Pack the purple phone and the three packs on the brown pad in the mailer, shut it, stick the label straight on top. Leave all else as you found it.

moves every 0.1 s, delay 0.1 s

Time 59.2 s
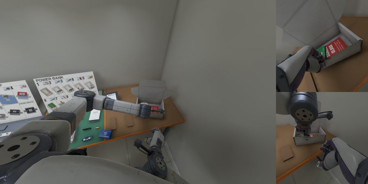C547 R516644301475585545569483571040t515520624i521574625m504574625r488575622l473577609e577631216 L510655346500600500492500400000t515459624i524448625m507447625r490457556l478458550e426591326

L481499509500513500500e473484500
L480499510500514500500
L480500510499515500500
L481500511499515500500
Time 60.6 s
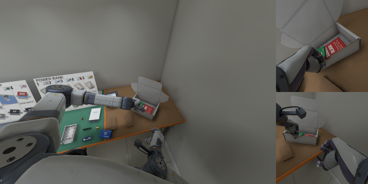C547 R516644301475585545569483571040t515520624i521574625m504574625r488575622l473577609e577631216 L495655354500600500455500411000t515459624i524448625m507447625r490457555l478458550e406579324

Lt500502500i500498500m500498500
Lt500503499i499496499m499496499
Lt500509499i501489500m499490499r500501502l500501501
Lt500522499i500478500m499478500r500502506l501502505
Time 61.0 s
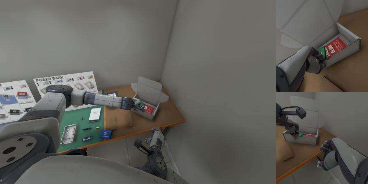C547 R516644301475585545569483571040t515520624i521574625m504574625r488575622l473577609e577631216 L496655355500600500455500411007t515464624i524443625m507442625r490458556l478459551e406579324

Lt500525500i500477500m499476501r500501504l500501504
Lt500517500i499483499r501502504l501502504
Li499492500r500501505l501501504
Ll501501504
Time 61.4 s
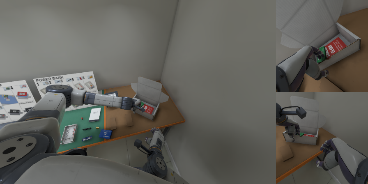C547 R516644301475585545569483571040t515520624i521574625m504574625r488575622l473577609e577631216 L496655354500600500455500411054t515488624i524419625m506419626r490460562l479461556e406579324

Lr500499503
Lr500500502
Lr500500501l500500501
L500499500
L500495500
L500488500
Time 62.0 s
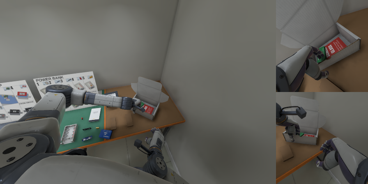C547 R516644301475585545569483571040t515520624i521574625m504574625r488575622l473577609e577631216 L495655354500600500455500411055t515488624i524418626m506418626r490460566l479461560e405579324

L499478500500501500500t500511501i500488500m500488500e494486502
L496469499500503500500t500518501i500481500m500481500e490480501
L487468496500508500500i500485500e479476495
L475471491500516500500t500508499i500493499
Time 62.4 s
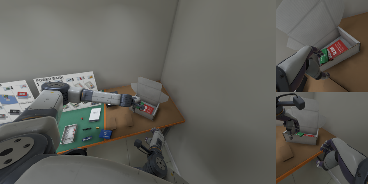C547 R516645301475585545569483571040t515520624i521574625m504574625r488575622l473577609e577631216 L495647354500600500453500412077t515499625i524407626m506407626r490460566l479461560e403574324

L468476487500522500500
L470480484499525500500
L477485482499526500500
L485489481499526500500
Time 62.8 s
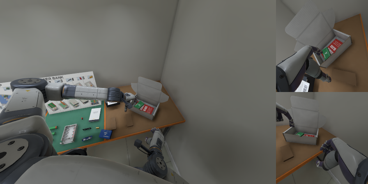C547 R516644301475585545569483571040t515520624i521574625m504574625r488575622l473577609e577631216 L483635349500600500427500431092t515507624i524400625m506400626r490460566l479461560e386561314

L491494480500526500500
L496497480500526499500
L497500479499526499500
L498504478499526500500e499492500
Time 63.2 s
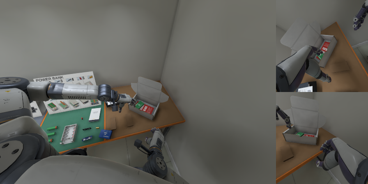C547 R516644301475585545569483571040t515520624i521574625m504574625r488575622l473577609e577631216 L479633340501600501407501462093t515507624i524400625m506400626r490460566l479461560e381557310

L497509476500527500500
L496512475500527500500
L490516473500526500500
L483520473500525500500
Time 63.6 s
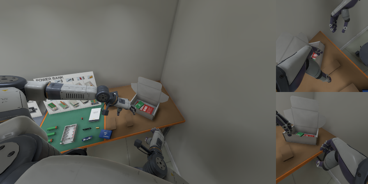C547 R516644301475585545569483571040t515520624i521574625m504574625r488575622l473577609e577631216 L477637330500600500400500499093t515507624i524400625m506400626r490460566l479461560e381557309

L480520477500521500500
L481517483499516500500
L487511489500511500500
hold
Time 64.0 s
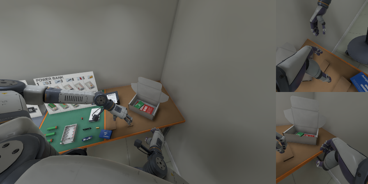C547 R516644301475585545569483571040t515520624i521574625m504574625r488575622l473577609e577631216 L470644322501600500403501524093t515507624i524400625m506400626r490460566l479461560e379558307

L499501499
hold
hold
B499502505
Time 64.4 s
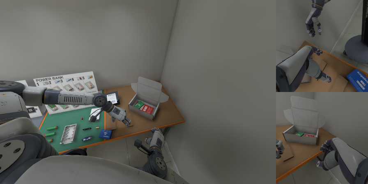C547 R516644301475585545569483571040t515520624i521574625m504574625r488575622l473577609e577631216 L469645321501600500404500529093t515507624i524400625m506400626r490460566l479461560e378559306

B495509519
B489517537
B486522547
B488522547
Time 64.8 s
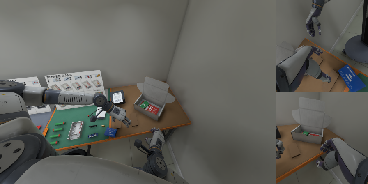C547 R515644301474585545569483571040t515520624i521574625m504574625r488575622l473577609e576631216 L468645321500600500404500529093t515507624i524400625m506400626r490460566l479461560e378559306

B492517536
B496509518
hold
hold
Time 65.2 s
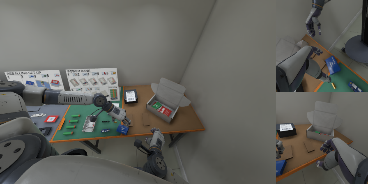C547 R516644301475586545569483570040t515520624i521574625m504574625r488575622l473577609e577631216 L469645321501600500404501529093t515507624i524400625m506400626r490460566l479461560e379559306

hold
hold
hold
hold
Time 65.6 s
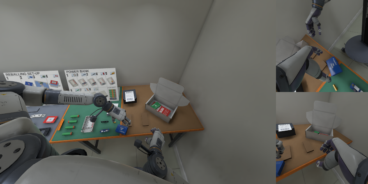C547 R516644301475585545569483571040t515520624i521574625m504574625r488575622l473577609e577631216 L469645321501600500404500529093t515507624i524400625m506400626r490460566l479461560e379559306

hold
L501510500
L500521501
L499530502500501500500
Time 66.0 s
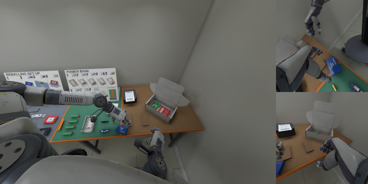C547 R516644301475585545569483571040t515520624i521574625m504574625r488575622l473577609e577631216 L469649321500600500404500529093t515507624i524400625m506400626r490460566l479461560e379560308

L500532502
L500528502500501501500
L500522501
L500518500500500500500
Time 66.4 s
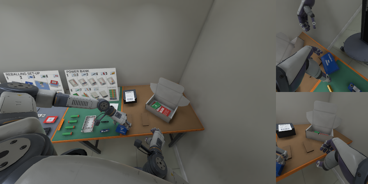C547 R516644301475585545569483571040t515520624i521574625m504574625r488575622l473577609e577631216 L469659322500600500405500530093t515507624i524400625m506400626r490460566l479461560e383564310

L500516499
L500509500
L500503500
hold
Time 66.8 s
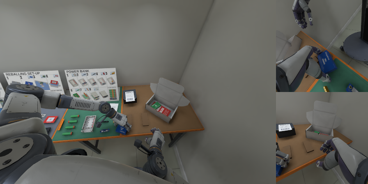C547 R516644301475585545569483571040t515520624i521574625m504574625r488575622l473577609e577631216 L469665322500600500405500530093t515507624i524400625m506400626r490460566l479461560e385568312

Lt500495500i500506500m500504500
L500500500
Lt500496500i500506500m500505500
Lt500496500i500506500m500505500
Lt500496500i500506500m500505500
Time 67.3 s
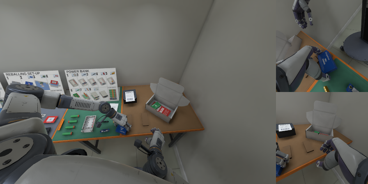C547 R516644301475585545569483571040t515520624i521574625m504574625r488575622l473577609e577631216 L469665322500600500405500530082t515502625i524406625m506404625r490460566l479461560e385568312

Lt500496500i500506500m500505500
Lt500501500i500501500m500505500
Lm500505500
Lt500498500i500502500m500500499
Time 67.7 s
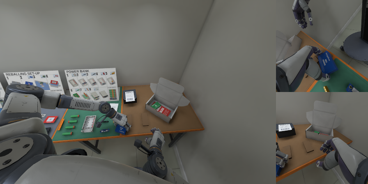C547 R516644301475585545569483571040t515520624i521574625m504574625r488575622l473577609e577631216 L469665322500600500405500530077t515501624i524410625m506410626r490460566l479461560e385568312

Lt500490501i500505501m500501500r500500499l500499499
Lt500484501i500507501m500504500r500500497l501500497
Lt501483501i499509501m500507500l501500497
Li499509500r500500497l501499497
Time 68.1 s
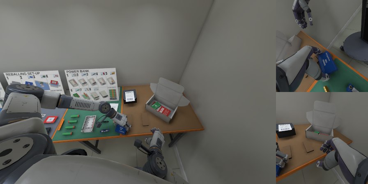C547 R516644301475585545569483571040t515520624i521574625m504574625r488575622l473577609e577631216 L469665322500600500405500530074t515499625i524411626m506410625r490460564l479461558e385568312

Lr500500497l501499497
Lr500500497
Lr500500497l500500498
hold
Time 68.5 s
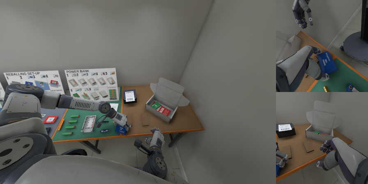C547 R516644301475585545569483571040t515520624i521574625m504574625r488575622l473577609e577631216 L469665322500600500405500530073t515499625i524411626m506411626r490460560l479460554e385568312

Lr500499497l500500498
L500497500
L500490500
L501480501r500499499l500499499e496488499
L504472502500499500500
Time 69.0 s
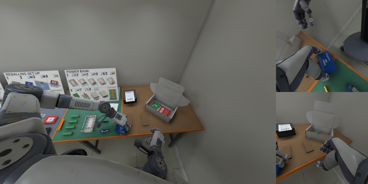C547 R516644301475585545569483571040t515520624i521574625m504574625r488575622l473577609e577631216 L469663322500600500405500530073t515499625i524411626m506411626r490459557l479460552e384567311

L516472506500496500500
L532480514500492500500r499499499l500499499
L545486521500489500500
L549490525500487500500
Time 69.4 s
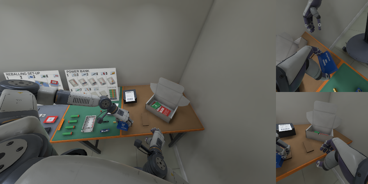C547 R516644301475585545569483571040t515520624i521574625m504574625r488575622l473577609e577631216 L476653325500600500403500524073t515499625i524411626m506411626r490458557l478459551e386563314

L548489528500486500500
L546486530500485500500e535497526
L543484532500483500500e534495523
L541483534500482500500e532498519
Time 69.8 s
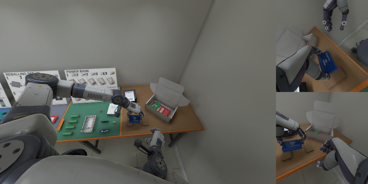C547 R516644301475585545569483571040t515520624i521574625m504574625r488575622l473577609e577631216 L495648335499600500400500505073t515499625i524411626m506411626r490458556l478458551e400563325

L537484534500481499500e528499515
L532485531501481499500
L530486527501480500500
L530488524500480500500
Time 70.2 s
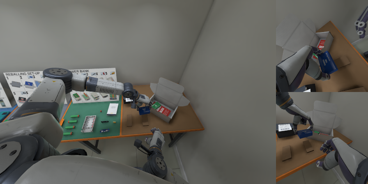C547 R516644301475585545569483571040t515520624i521574625m504574625r488575622l473577609e577631216 L512641350500600500403500476073t515499625i524411626m506411626r490458556l478458551e415563332

L532492521500480500500
L533495517501480500500
L537498512501480500500
L540501507500480500500
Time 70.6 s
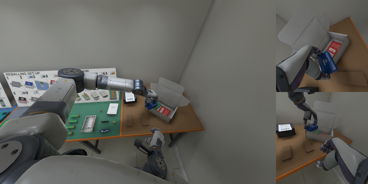C547 R516644301475585545569483571040t515520624i521574625m504574625r488575622l473577609e577631216 L524638358500600500412500452073t515499625i524411626m506411626r490458556l478458551e424565335

L544505500500481500500e548514504
L547508495501481500500e553514501
L544509493501484500500
L534508493500488500500
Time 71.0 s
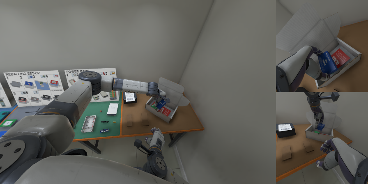C547 R516644301475585545569483571040t515520624i521574625m504574625r488575622l473577609e577631216 L545640358500600500431500428073t515499625i524411626m506411626r490458556l478458551e448573336

L522505495500492500500
hold
L502500499
hold
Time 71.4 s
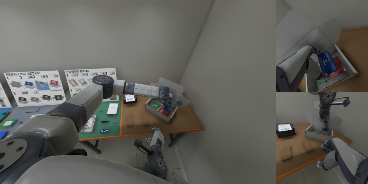C547 R516644301475585545569483571040t515520624i521574625m504574625r488575622l473577609e577631216 L552641357500600500438500421073t515499625i524411626m506411626r490458556l478458551e455575335

hold
L500510500
L500521500
L500530499e506513495
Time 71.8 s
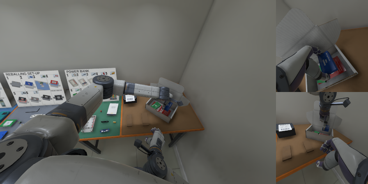C547 R516644301475585545569483571040t515520624i521574625m504574625r488575622l473577609e577631216 L552644357500600500438500421073t515499625i524411626m506411626r490458556l478458551e456577334

L500532500
L499529500
L500523500
L500516500
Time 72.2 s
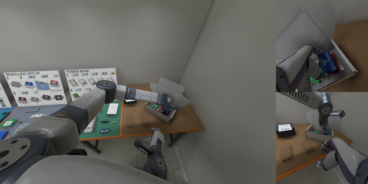C547 R516644301475585545569483571040t515520624i521574625m504574625r488575622l473577609e577631216 L552656357500600500438500421073t515499625i524411626m506411626r490458556l478458551e458583332

L500512500t502488501i500506500m500505500r500499500
L500507500t500496500i500502500m500502500r500499500
L500503500500499500500t500501500i500499500m500499500r500501500
Lt499503500i500497500m500497500r500501500
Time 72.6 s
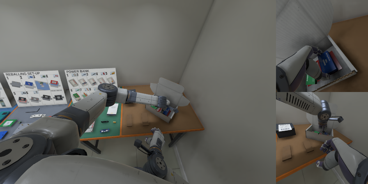C547 R516644301475585545569483571040t515520624i521574625m504574625r488575622l473577609e577631216 L552661356500600500438500422074t515499625i524411625m506410626r490457556l478458551e458585331

Lt500504500i500496500m500496500
hold
Lt500499500i500496500m500495500r500500501l500500501
Lm500495500
hold
Lm500496499
hold
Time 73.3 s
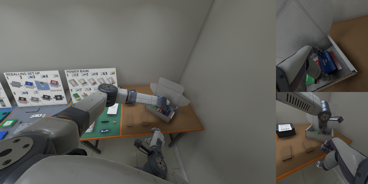C547 R516644301475585545569483571040t515520624i521574625m504574625r488575622l473577609e577631216 L552661356500600500439500421083t515502625i524404625m506404626r490458557l478458552e458585331

hold
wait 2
Rt500498500i500502500
Rt500491501i501510502m500506501r500493498l500498500 Lm500499500
Rt500480502i502519502m501517502r501477485l503483496
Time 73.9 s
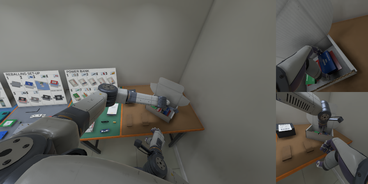C547 R516644301475585545569483571042t515519624i521576625m504575625r488575622l473577609e577631216 L552661357500600500439500421084t515502625i524404625m506402625r490458557l478458552e458585331

Rt500474500i502526499m502526501r502468465l506468481
Rt500478497i502518498m502524499r502475453l506466460 Lm499500500
Ri501511497m501515498r501490463l501482460
Rl501496475
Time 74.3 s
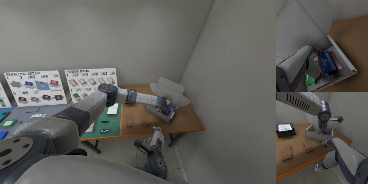C547 R516644301475585545569483571096t515491624i524603625m506603626r490540578l478539578e577631216 L552661357500600500439500421084t515502625i524404625m506403626r490458557l478458552e458585331

Rr500500495l500502491
Rr500500498l501500496
Rl501500498 L500496500m500500499
Rl501500498 L500489500
